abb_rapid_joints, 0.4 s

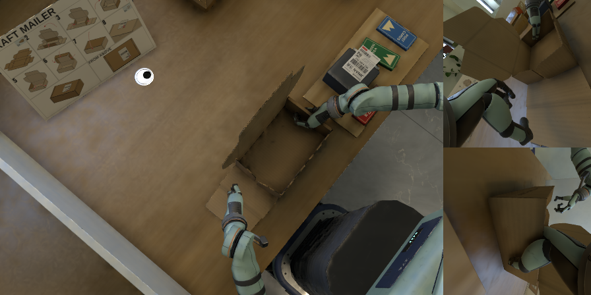R joints 23 55 -40 103 70 -35 -63, 485 -221 31, 67 -6 -74, -1 100 -9, 5, tips 10 31 104, 17 49 104, 4 49 104. L joints 20 25 -18 112 61 -83 4, 469 132 85, 17 0 -99, -63 77 -11, 29, tips 13 -11 91, 13 -68 91, 5 -37 62. Torso joints 256. Base. Camera 413 255 1422, 13 -17 -98, -77 -64 0
T_ROB_R: MoveAbsJ [22.6,55.1,-40.2,103.2,70.0,-34.7,-63.5], vmax, fine, tool0;
T_ROB_R: g_MoveTo 5.2;
T_ROB_R: Set_thumb [9.7,31.0,103.7];
T_ROB_R: Set_index [17.3,49.0,104.1];
T_ROB_R: Set_middle [4.0,48.7,104.3];
T_ROB_L: MoveAbsJ [20.1,25.1,-18.0,111.7,61.1,-83.1,4.3], vmax, fine, tool0;
T_ROB_L: g_MoveTo 28.5;
T_ROB_L: Set_thumb [12.9,-11.1,90.9];
T_ROB_L: Set_index [13.2,-67.6,91.4];
T_ROB_L: Set_middle [5.4,-36.8,62.1];
Set_torso [255.5];
Set_base [0.0,0.0,0.0];

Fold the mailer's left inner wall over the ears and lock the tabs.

T_ROB_R: MoveAbsJ [22.6,54.6,-40.9,101.8,70.5,-33.7,-65.3], vmax, fine, tool0;
T_ROB_R: g_MoveTo 0.3;
T_ROB_R: Set_thumb [13.7,43.4,99.7];
T_ROB_R: Set_index [17.3,43.0,102.2];
T_ROB_R: Set_middle [4.1,45.7,103.1];
T_ROB_L: MoveAbsJ [13.9,21.2,-17.1,108.9,47.1,-75.2,8.5], vmax, fine, tool0;
T_ROB_L: g_MoveTo 28.6;
T_ROB_L: Set_thumb [13.0,-10.6,90.7];
T_ROB_L: Set_index [12.5,-68.0,91.3];
T_ROB_L: Set_middle [5.4,-36.8,61.4];
Set_base [0.1,0.0,0.0];
